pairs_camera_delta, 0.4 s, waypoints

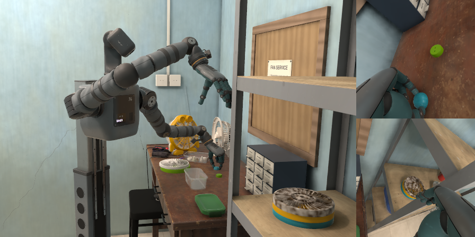R 130 -55 1136, -2 99 16, 82 10 -56, 96, tips 15 -12 123, 21 106 124, 4 106 125, -13 107 122, -28 104 102. L 218 272 1843, 8 96 26, -77 -11 63, 13, tips 15 -27 124, 15 -67 125, 6 -43 71, -10 -40 63, -21 -39 57. Camera 1328, 1 -99 -16

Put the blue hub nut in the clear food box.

R: position x=+0 y=+0 z=+0 | L: position x=-6 y=-23 z=-12 rotation rx=+0.0 ry=+1.4 rz=+0.6 grip=-13 thumb thumb_x=+1 thumb_y=-14 thumb_z=-3 index index_x=+2 index_y=+14 index_z=-4 middle middle_x=+0 middle_y=+0 middle_z=-5 ring ring_x=+0 ring_y=+0 ring_z=-5 little little_x=+0 little_y=-1 little_z=-4
